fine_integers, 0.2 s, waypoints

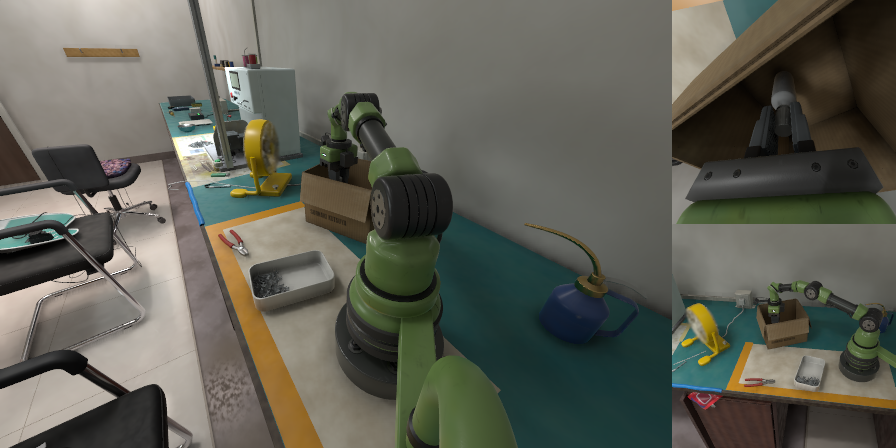R 178 -413 123, 0 0 -100, -68 -74 0, 19. Camera 21 293 428, 19 -82 -53, -97 -23 0
17830,-41273,12322,-29257,11378,-1,1870

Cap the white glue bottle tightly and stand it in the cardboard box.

17830,-41274,12126,-29267,11374,-2,4370
